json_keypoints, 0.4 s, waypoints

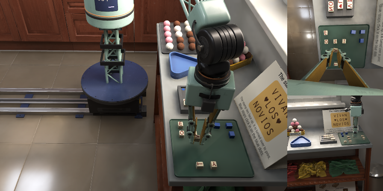R 1026 372 62, 1 0 -100, 16 99 0, 19. Base. Camera 1583 189 751, -73 1 -68, 0 100 1
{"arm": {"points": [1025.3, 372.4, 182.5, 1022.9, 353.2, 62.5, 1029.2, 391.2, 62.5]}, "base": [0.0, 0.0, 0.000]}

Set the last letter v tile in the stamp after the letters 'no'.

{"arm": {"points": [988.1, 369.6, 206.0, 978.5, 358.1, 86.0, 997.4, 381.3, 86.0]}, "base": [0.0, 0.1, 0.000]}
